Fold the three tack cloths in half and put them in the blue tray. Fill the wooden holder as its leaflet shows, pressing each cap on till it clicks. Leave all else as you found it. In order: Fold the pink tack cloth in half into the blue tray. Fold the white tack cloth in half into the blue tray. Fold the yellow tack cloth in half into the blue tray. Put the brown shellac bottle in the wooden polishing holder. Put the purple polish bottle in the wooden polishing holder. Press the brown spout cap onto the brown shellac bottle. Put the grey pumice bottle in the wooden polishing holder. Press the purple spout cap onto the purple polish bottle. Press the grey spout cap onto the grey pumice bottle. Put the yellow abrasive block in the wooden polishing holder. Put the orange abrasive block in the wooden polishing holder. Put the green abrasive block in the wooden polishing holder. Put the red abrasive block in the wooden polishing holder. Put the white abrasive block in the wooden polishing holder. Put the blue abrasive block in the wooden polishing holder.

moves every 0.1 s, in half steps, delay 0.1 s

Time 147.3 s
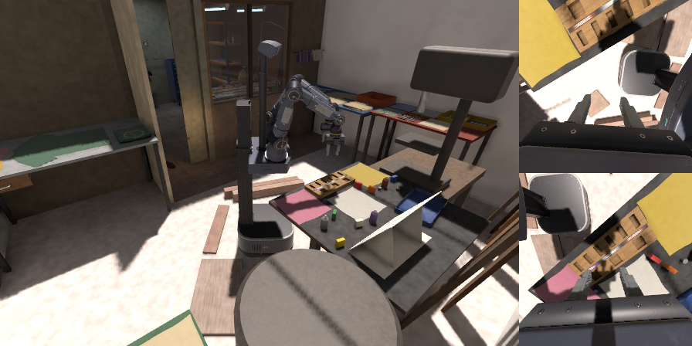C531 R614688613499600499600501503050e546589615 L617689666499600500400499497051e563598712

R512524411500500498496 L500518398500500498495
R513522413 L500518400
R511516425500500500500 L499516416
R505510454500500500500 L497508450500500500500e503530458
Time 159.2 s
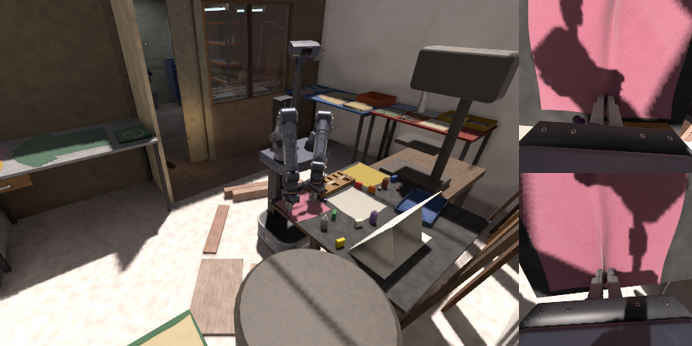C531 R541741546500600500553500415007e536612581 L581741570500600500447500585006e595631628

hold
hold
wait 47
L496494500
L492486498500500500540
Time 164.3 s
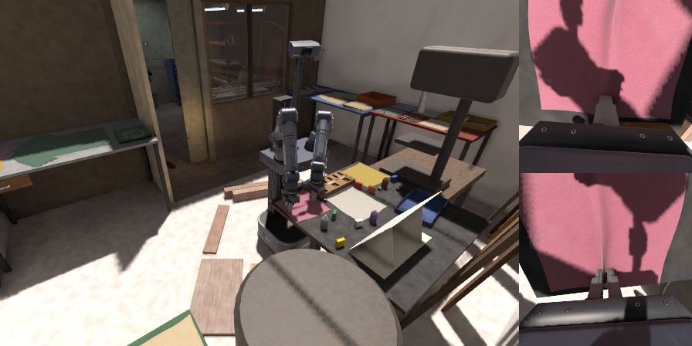C531 R541741546500600500553500415007e536612581 L581741570500600500447500585000e595631628

L490486497500500500540
L492492498500500500540
L496498500500500500540
L496500500500500500540
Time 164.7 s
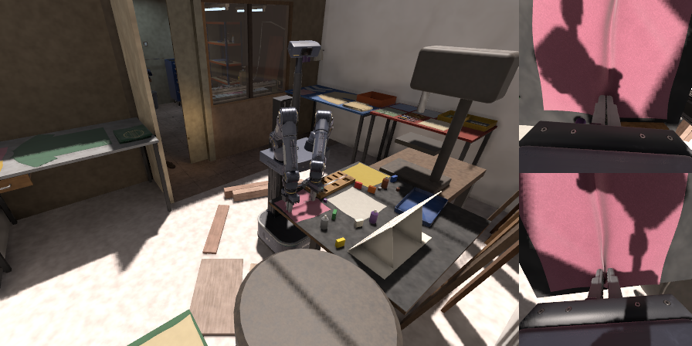C531 R541741546500600500553500415007e536612581 L579739569500600500447500585016e594631628

L496502500500500500538
L496502500
L498502502
L500504502
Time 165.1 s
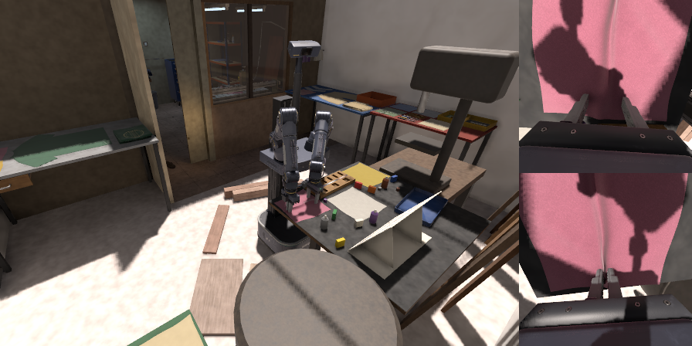C531 R541741546500600500553500415007e536612581 L578740569500600500447500585061e594632628

L500506502
L502504502
L502504502
L502504502
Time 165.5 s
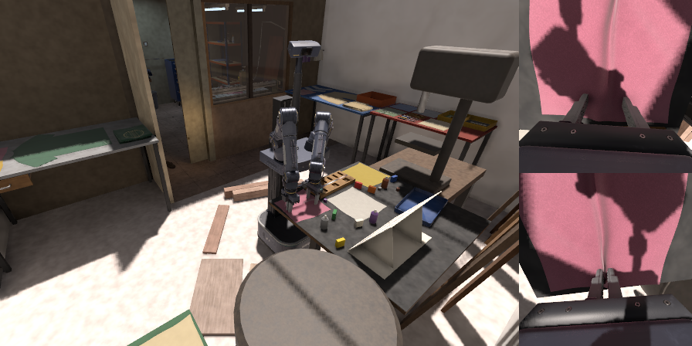C531 R541741546500600500553500415007e536612581 L578741569500600500447500585061e594632628

hold
L500504502
hold
hold
L500504502500500500494
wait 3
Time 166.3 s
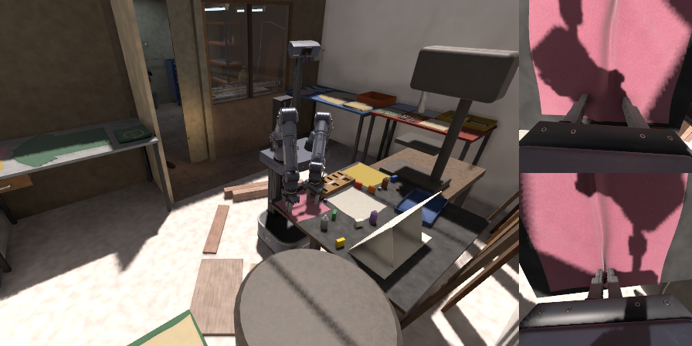C531 R541741546500600500553500415007e536612581 L578741569500600500447500585061e594633628

hold
hold
L500504502500500500494
hold
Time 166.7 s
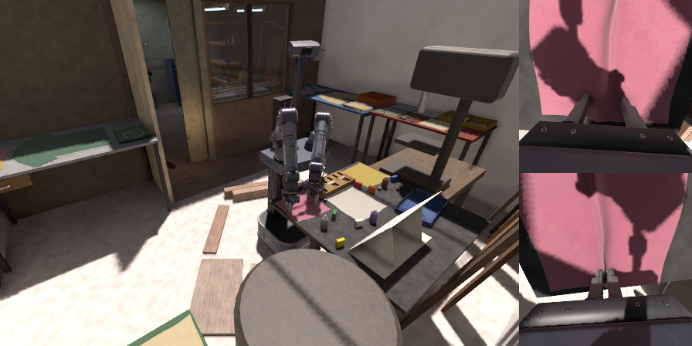C531 R541741546500600500553500415007e536612581 L578741569500600500447500585051e594633628

hold
hold
L500504504500500500494
hold
hold
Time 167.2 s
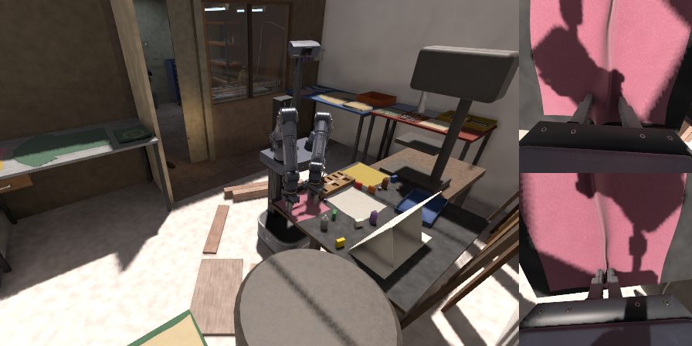C531 R541741546500600500553500415007e536612581 L578741569500600500447500585046e594633627

hold
L500504502500500500494
hold
L502504504
hold
L502504504500500500494
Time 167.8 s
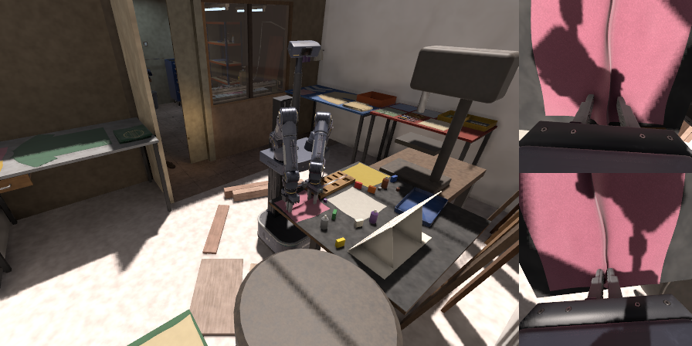C531 R541741546500600500553500415007e536612581 L578741569500600500447500585041e593633628

hold
L502504502
hold
L502504502500500500494
hold
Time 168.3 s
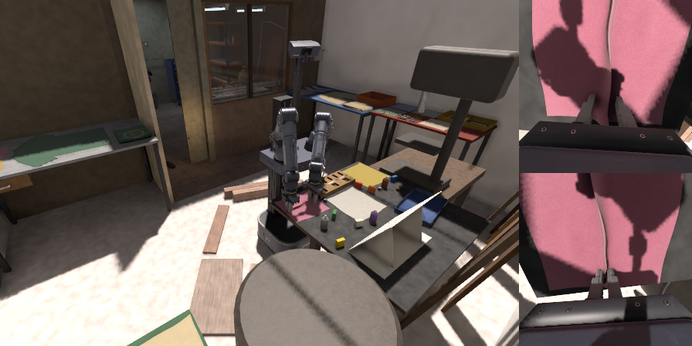C531 R541741546500600500553500415007e536612581 L578741569500600500447500585035e594633627

hold
hold
L502504504500500500494
hold
L500504504
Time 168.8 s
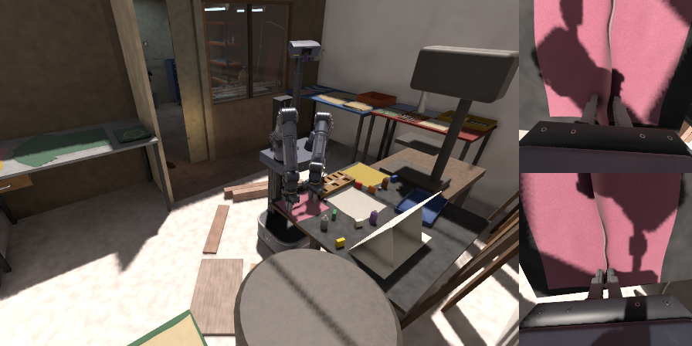C531 R541741546500600500553500415007e536612581 L578741569500600500447500585026e594633627

hold
L502504504500500500494
hold
hold
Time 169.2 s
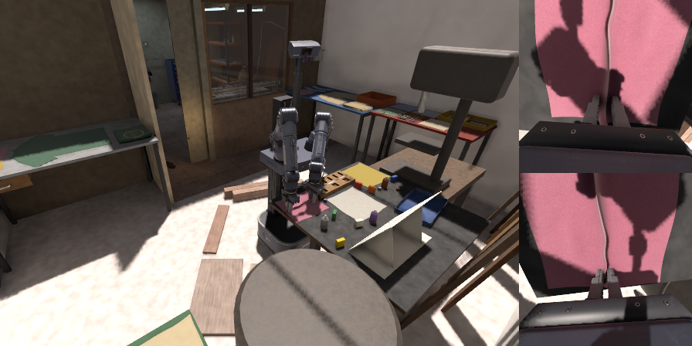C531 R541741546500600500553500415007e536612581 L578741569500600500447500585021e594632628

hold
L502504504500500500494
hold
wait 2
L502504504500500500494
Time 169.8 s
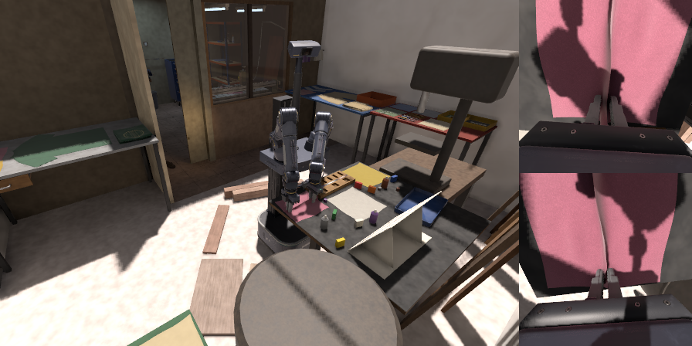C531 R541741546500600500553500415007e536612581 L578741569500600500447500585016e594632628

hold
hold
hold
L502504502500500498497
hold
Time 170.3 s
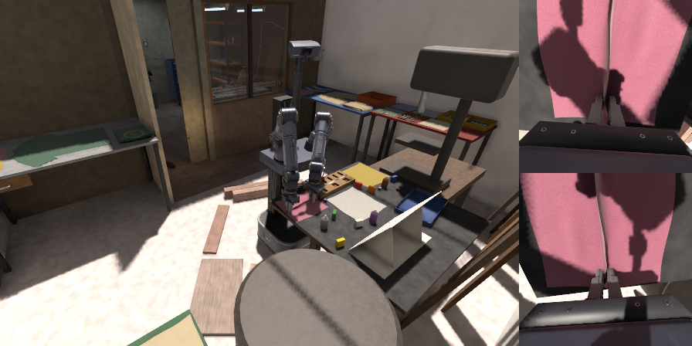C531 R541741546500600500553500415007e536612581 L578741569500600500447500585006e594632628

hold
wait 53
R500494504 L502496504
R500486504e503492508 L502488504
R500476502500500500495e501486512 L500476502500500500495
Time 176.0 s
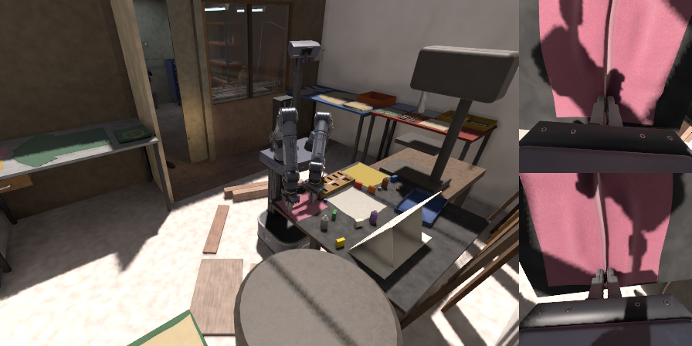C531 R541741546500600500553500415006e536612581 L578741569500600500447500585005e594632628

R500468502e499482516 L500468502
R502462502 L500462502
R502462504 L500460504
R500458502 L500458504
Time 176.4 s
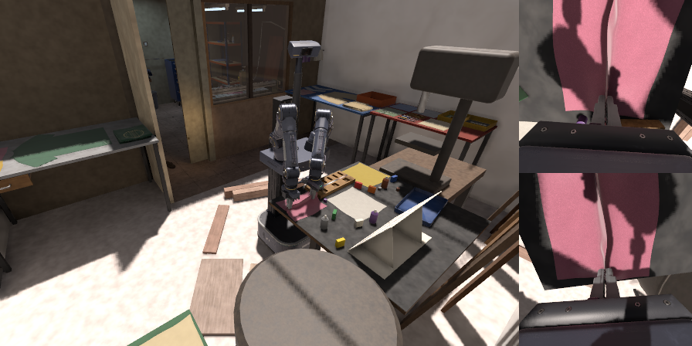C531 R541734546500600500553500415002e535608584 L578734569500600500447500585002e594629629

R500456502 L500458502
R500454502 L502456502
R502452502 L502450502
R500448504 L500448504
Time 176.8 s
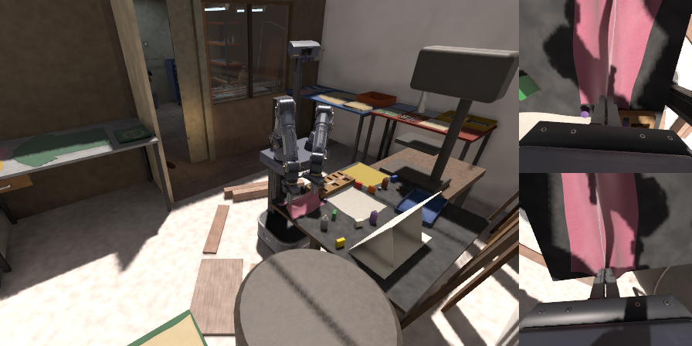C531 R541725546500600500553500415002e533603590 L578725569500600500447500585002e595624632

R500446502 L500446502
R500446502 L500446502
R502444502 L502444502
R502440502 L500440504
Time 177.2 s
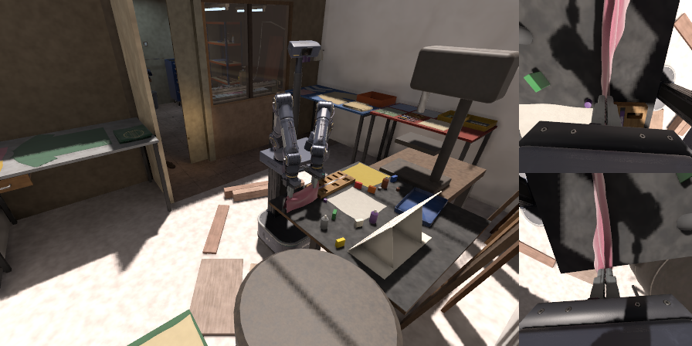C531 R541714546500600500553500415002e530598597 L578714569500600500447500585002e596619635

R500440504 L500440504
R500438504 L500438502e499480516
R500438502 L502438502e499482516
R502436502 L500436502
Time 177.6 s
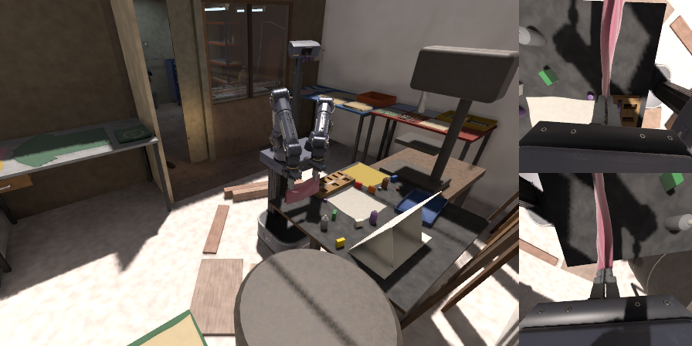C531 R541700546500600500553500415002e526593606 L578700569500600500447500585002e597613640

R500434502 L502436502
R500430502 L500432504
R500438504 L500438504
R502460504 L500458502
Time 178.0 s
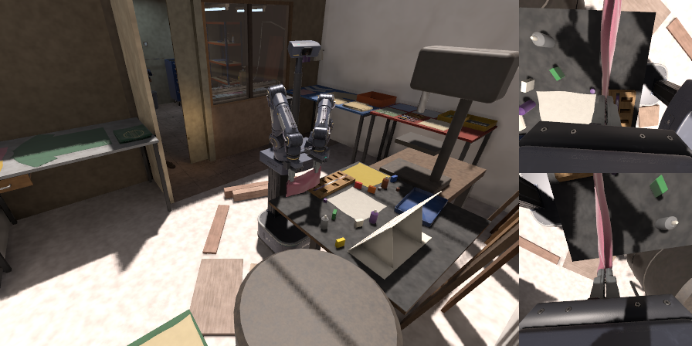C531 R541688546500600500553500415002e522591611 L578688569500600500447500585002e598610642

R502484502 L502484502
hold
hold
hold
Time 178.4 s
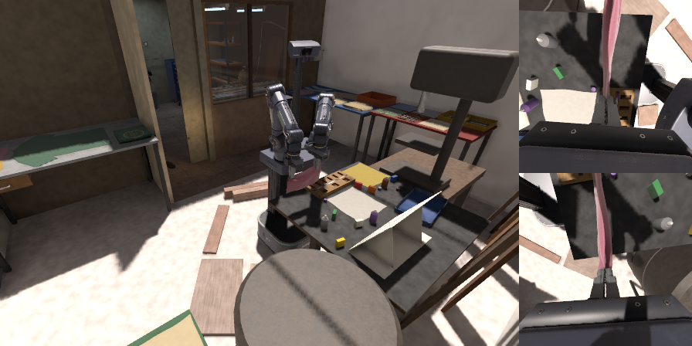C531 R541684546500600500553500415002e521590613 L578685569500600500447500585002e598609643

hold
R500500504 L500500504
hold
hold
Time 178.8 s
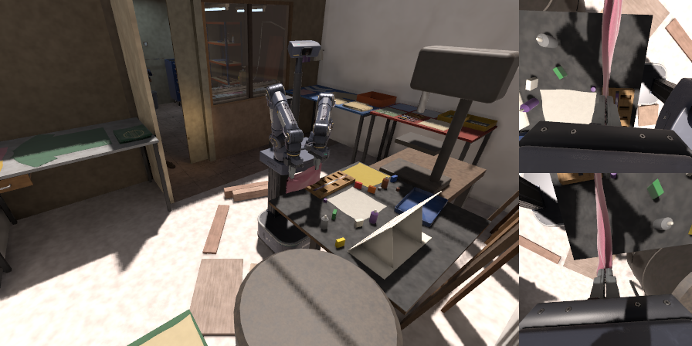C531 R541685546500600500553500415002e521590613 L578685569500600500447500585002e598609643

hold
hold
hold
hold
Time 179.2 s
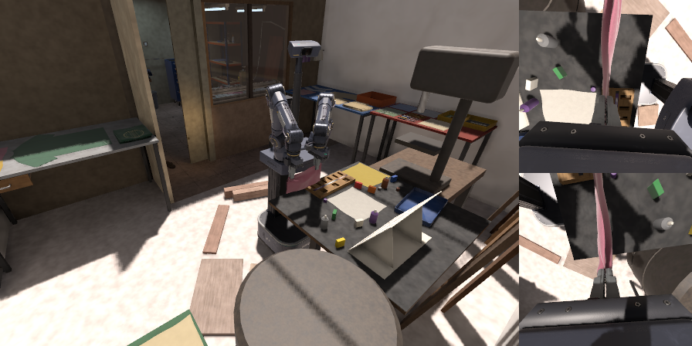C531 R541685546500600500553500415002e521590613 L578685569500600500447500585002e598609643

hold
hold
hold
hold
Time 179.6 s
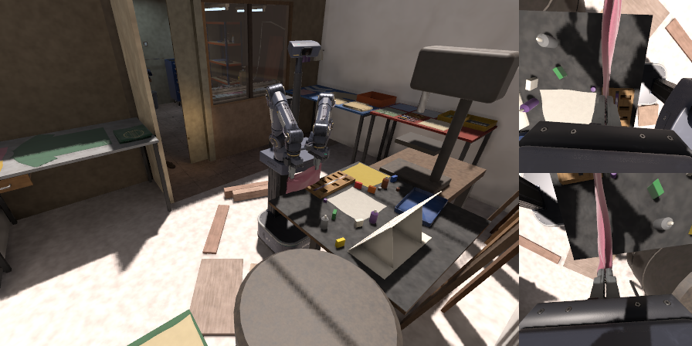C531 R541685546500600500553500415002e521590613 L578685569500600500447500585002e598609643

hold
hold
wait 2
B502503501
B508512505
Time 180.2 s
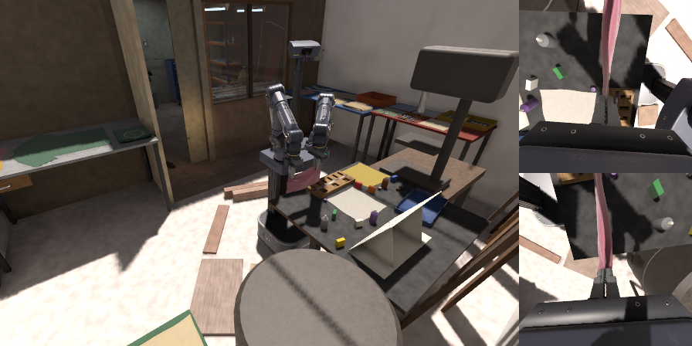C531 R541685546500600500553500415002e521590613 L578685569500600500447500585002e598609643

B515525510
B522537514
B527545518
B531552521
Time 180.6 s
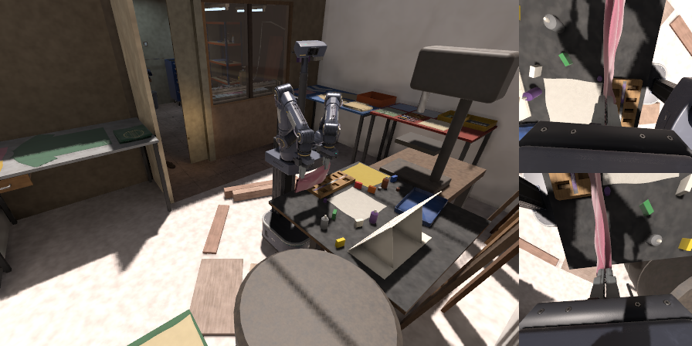C531 R558685546500600500556500417002e533590612 L595685570500600500444500583002e610609645

B532554522
B531553521
L494498504 B529550520
R498498504 B525542517
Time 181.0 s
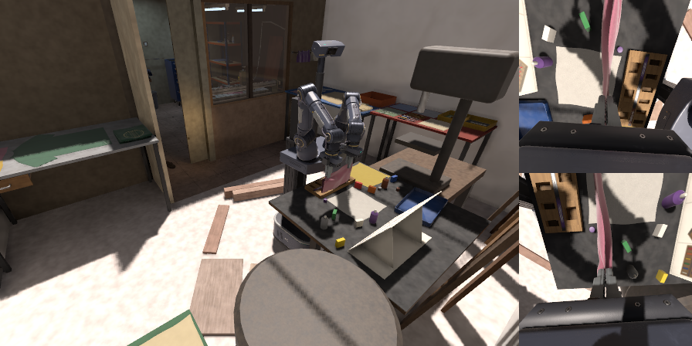C531 R597685548499600500562501421002e570590613 L632685575500600500438500579002e644609651

B521534514
B513521509
B505509504
R494498502500500498500
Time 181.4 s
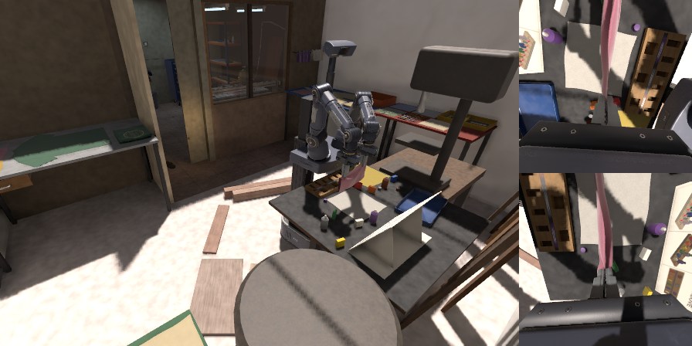C531 R613685550499600500564501423002e583590614 L647685578500600500436500577002e656609654

hold
hold
hold
hold
